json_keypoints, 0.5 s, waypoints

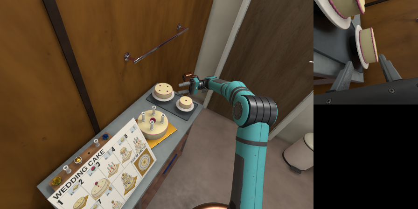R 669 -623 58, 67 73 -11, 7 8 99, 56. Camera 372 173 763, 35 -59 -72, -83 -56 6
{"arm": {"points": [588.1, -710.7, 70.3, 666.2, -625.9, 20.0, 671.5, -619.9, 95.3]}}

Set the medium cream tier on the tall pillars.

{"arm": {"points": [629.4, -665.1, 70.1, 708.2, -580.8, 19.8, 713.6, -575.0, 95.1]}}
